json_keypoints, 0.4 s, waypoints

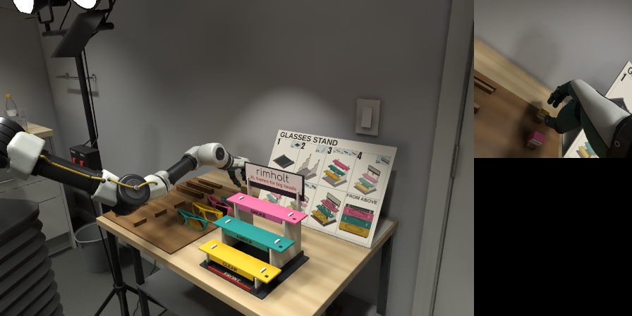R 583 -646 75, 27 -15 -95, 83 -47 31, 23, tips 15 28 124, 24 66 126, 6 66 125, -10 40 66, -21 40 59. Base. Camera -636 -923 582, 92 22 -31, 22 -97 -5
{"arm": {"points": [550.6, -628.4, 188.8, 565.2, -636.0, 68.0, 601.0, -656.2, 81.3], "thumb": [14.9, 28.0, 124.2], "index": [23.5, 66.2, 125.5], "middle": [6.4, 66.3, 125.3], "ring": [-9.8, 40.3, 65.8], "little": [-21.0, 39.5, 59.2]}, "base": [0.0, 0.0, 0.000]}

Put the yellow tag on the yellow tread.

{"arm": {"points": [560.0, -632.2, 157.9, 579.8, -642.8, 39.0, 605.0, -656.9, 48.4], "thumb": [15.2, 33.9, 123.9], "index": [23.6, 57.7, 125.4], "middle": [6.4, 58.5, 125.1], "ring": [-9.8, 40.3, 66.6], "little": [-21.0, 38.6, 59.3]}, "base": [-0.2, -0.1, 0.000]}
